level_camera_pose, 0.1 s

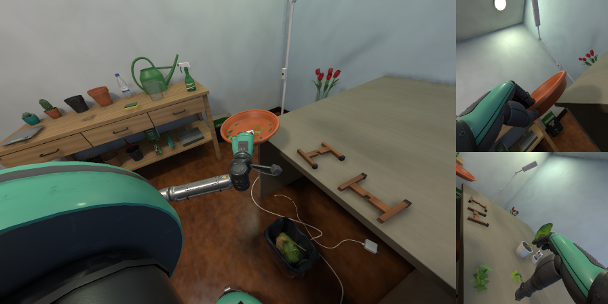R 549 290 -160, 23 84 49, 21 -54 82, 96, tips 15 -12 123, 21 106 124, 4 106 125, -13 107 122, -28 104 102. L 33 382 493, 11 65 75, -10 76 -65, 0, tips 16 -41 124, 21 -54 126, 5 -52 126, -12 -58 120, -27 -54 108. Base. Head 43 31. Camera 1232, -9 64 76, 99 14 0
R637572210523584549521446582096t500500500i500500500m500500500r500500500l500500500 L508595373511565575490576435000t500500500i500500500m500500500r500500500l500500500 B500500500 E500500

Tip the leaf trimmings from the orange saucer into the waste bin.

R637573210 L508595373511565575490576436000t503460476i497527486m500514492r500502499l500501500 B494505510
